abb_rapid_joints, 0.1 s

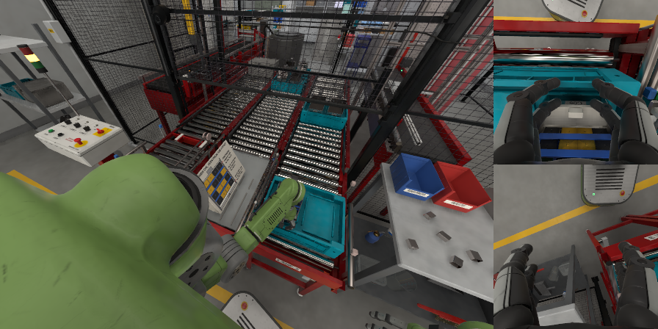R joints 19 -33 54 96 107 162 -2, 355 -292 198, 0 0 -100, 0 100 0, 126, tips 18 -74 147, 18 74 147, -18 74 147, -18 -74 147. L joints -3 -19 56 67 133 131 65, 458 174 138, 0 0 -100, -33 94 0, 47, tips 19 32 146, 18 -32 146, -18 -32 147, -18 32 147. Torso joints 839. Base. Head 43 46. Camera 91 54 887, 51 48 -72, 68 -73 0
T_ROB_R: MoveAbsJ [19.0,-33.0,54.2,96.5,107.3,162.4,-1.8], vmax, fine, tool0;
T_ROB_R: g_MoveTo 126.1;
T_ROB_R: Set_thumb [18.4,-73.8,146.7];
T_ROB_R: Set_index [18.4,73.7,146.7];
T_ROB_R: Set_middle [-18.4,73.7,146.7];
T_ROB_R: Set_ring [-18.4,-73.7,146.7];
T_ROB_L: MoveAbsJ [-3.5,-19.4,56.0,67.1,132.7,130.6,65.3], vmax, fine, tool0;
T_ROB_L: g_MoveTo 47.2;
T_ROB_L: Set_thumb [18.6,31.7,146.3];
T_ROB_L: Set_index [18.4,-31.5,146.3];
T_ROB_L: Set_middle [-18.4,-31.5,146.8];
T_ROB_L: Set_ring [-18.4,31.8,146.8];
Set_torso [838.6];
Set_base [0.0,0.0,0.0];
Set_head [43.0,45.8];

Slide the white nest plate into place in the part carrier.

T_ROB_R: MoveAbsJ [19.1,-33.1,54.2,96.6,107.3,162.4,-1.8], vmax, fine, tool0;
T_ROB_L: MoveAbsJ [-3.7,-20.6,57.8,67.7,131.4,132.5,64.2], vmax, fine, tool0;
T_ROB_L: g_MoveTo 47.7;
T_ROB_L: Set_thumb [18.6,31.9,146.3];
T_ROB_L: Set_index [18.4,-31.8,146.4];
T_ROB_L: Set_middle [-18.4,-31.7,146.8];
T_ROB_L: Set_ring [-18.4,31.6,146.8];
Set_base [-0.1,0.2,0.0];
